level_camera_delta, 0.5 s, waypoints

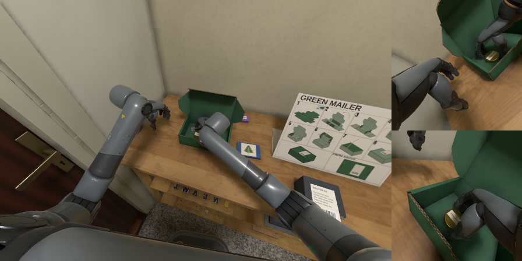R 19 588 470, -18 98 -1, -11 -1 99, 60, tips 16 8 123, 27 85 124, 6 85 124, -16 85 121. L -162 488 462, -1 100 -1, -50 -1 -87, 69, tips 16 -4 124, 27 -89 125, 6 -90 125, -16 -90 121. Base. Head 8 50. Camera 616, 0 77 64, 100 0 0

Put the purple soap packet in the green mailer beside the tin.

R505425486500502499506t501496500i500504500m500504500r500504500 L500500500500500500501t500500500i500500500m500500500r500500500 B500500500 E501500
